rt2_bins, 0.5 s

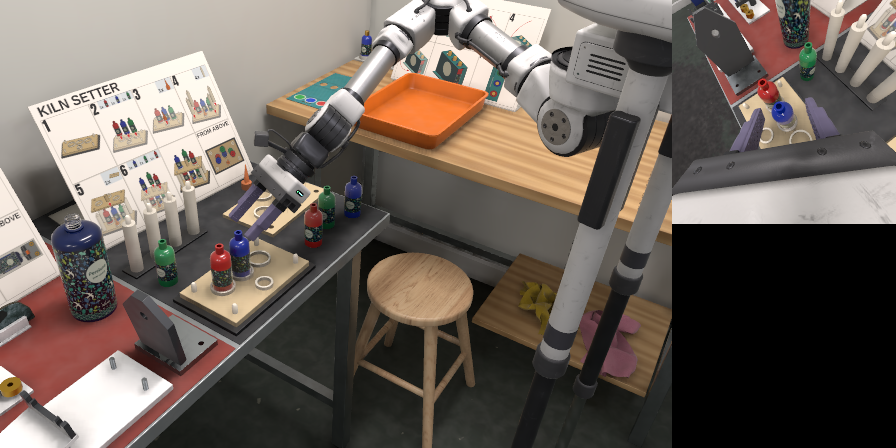R 612 433 925, 19 74 -65, 97 -25 1, 58. Camera -136 999 1564, 56 -60 -57, -72 -69 3

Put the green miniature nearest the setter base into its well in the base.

0 183 174 142 116 133 129 121
